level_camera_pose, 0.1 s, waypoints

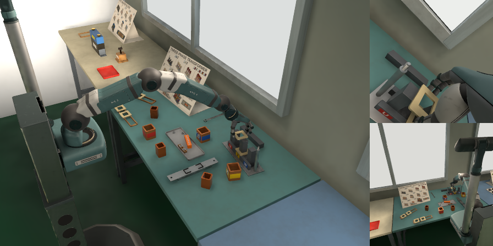R 270 1024 1315, 3 100 -7, 94 0 33, 55, tips 15 12 125, 24 82 125, 7 82 125. Base. Camera 1994, 0 59 81, 100 1 0
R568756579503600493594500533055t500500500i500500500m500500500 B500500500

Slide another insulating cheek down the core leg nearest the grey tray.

R567753581502600494595500532041t500506499i500498500m500497500
